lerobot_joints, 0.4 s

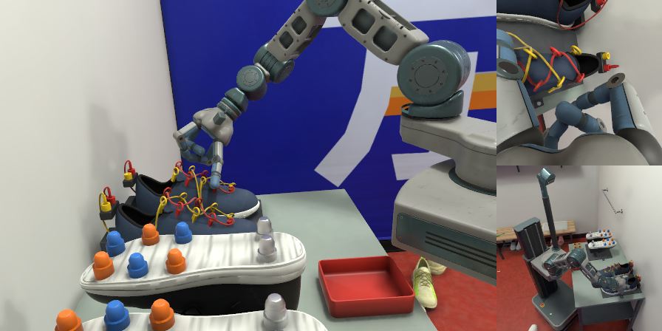R joints 21 -33 45 97 -41 5 25, 663 264 127, 24 72 -65, 96 -6 29, 83, tips 0 -125 136, 7 0 129, 0 -24 98, -7 0 129. Torso joints 573. Base. Camera -122 708 433, 72 -60 -34, -66 -75 -7
{"j1.pos": 20.5, "j2.pos": -32.7, "j3.pos": 44.7, "j4.pos": 97.2, "j5.pos": -41.1, "j6.pos": 5.4, "j7.pos": 25.2, "grip.pos": 52, "thumb_x.pos": 0.0, "thumb_y.pos": -125.4, "thumb_z.pos": 136.3, "index_x.pos": 6.8, "index_y.pos": 0.0, "index_z.pos": 128.8, "middle_x.pos": 0.0, "middle_y.pos": -23.6, "middle_z.pos": 98.4, "ring_x.pos": -6.7, "ring_y.pos": 0.0, "ring_z.pos": 128.7, "t1.pos": 572.7, "forward.pos": 0.0, "left.pos": 0.0, "turn_left.pos": 0.0}

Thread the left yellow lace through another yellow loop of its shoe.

{"j1.pos": 15.6, "j2.pos": -24.9, "j3.pos": 45.4, "j4.pos": 88.9, "j5.pos": -44.8, "j6.pos": 23.3, "j7.pos": 47.4, "grip.pos": 52, "thumb_x.pos": 0.0, "thumb_y.pos": -126.4, "thumb_z.pos": 135.3, "index_x.pos": 0.6, "index_y.pos": 0.0, "index_z.pos": 123.5, "middle_x.pos": 0.0, "middle_y.pos": -23.7, "middle_z.pos": 98.4, "ring_x.pos": -0.5, "ring_y.pos": 0.0, "ring_z.pos": 123.4, "t1.pos": 572.7, "forward.pos": 0.0, "left.pos": 0.0, "turn_left.pos": 0.0}
